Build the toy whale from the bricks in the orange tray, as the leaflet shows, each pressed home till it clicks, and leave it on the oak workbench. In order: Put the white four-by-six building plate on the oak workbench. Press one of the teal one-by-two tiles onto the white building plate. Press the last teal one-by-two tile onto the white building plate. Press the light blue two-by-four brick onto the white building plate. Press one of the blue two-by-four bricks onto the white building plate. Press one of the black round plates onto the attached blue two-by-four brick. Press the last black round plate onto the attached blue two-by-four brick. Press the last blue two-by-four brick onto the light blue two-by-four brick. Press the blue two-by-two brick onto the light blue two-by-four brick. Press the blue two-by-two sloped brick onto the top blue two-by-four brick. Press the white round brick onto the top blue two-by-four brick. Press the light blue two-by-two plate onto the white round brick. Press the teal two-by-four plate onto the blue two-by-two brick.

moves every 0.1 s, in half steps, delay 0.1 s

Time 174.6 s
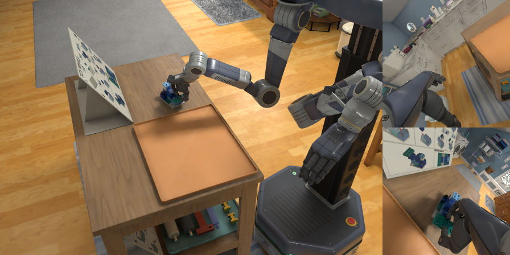C541 R481720545501600498442502581012t517529607i517565608m506545563r490543556l478542551e565707529 L580687414500600500585500552096t515512623i521394624m504394625r487393622l472396602e587688476

R502456502t498489500i499512500m500500506r500499504l501497503
R504440499500492500500t498490500m500500506r500498507l501498505
R506434497502482500500m500500506l500499503
R511438494502472500500t500498499m500499505r500501503l500500502
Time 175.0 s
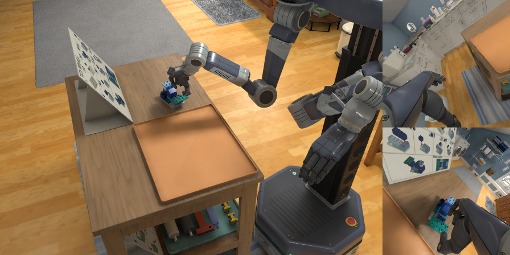C541 R481710545501600498438502579028t515518607i516577608m506544570r490541562l479539555e561705527 L580687414500600500585500552096t515512623i521394624m504394625r487393622l472396602e587688476

R519448489500466502500t501500499r500500502l500500502
R529460481500462502500r500500502
R537468476502462500500m500500501l500500502
R542478473502462500500r500499501
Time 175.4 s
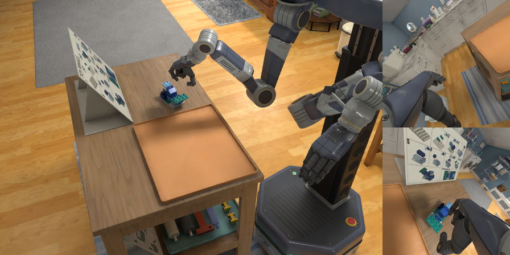C541 R486700542500600499420501560028t516517606i516577608m506543574r490541565l478539558e560704527 L580687414500600500585500552096t515512623i521394624m504394625r487393622l472396602e587688476

R542484473500464502500r500499501l500500502
R539488478500468500500
R529492481500476500500
R517496489498488500500
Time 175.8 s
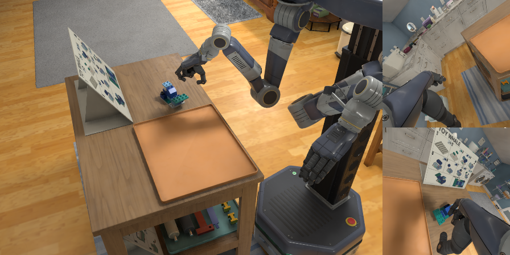C541 R493697537500600500408500540028t516517606i516577608m506543574r490540566l478539559e564707529 L580687414500600500585500552096t515512623i521394624m504394625r487393622l472396602e587688476

R506498497498496500500
hold
hold
hold
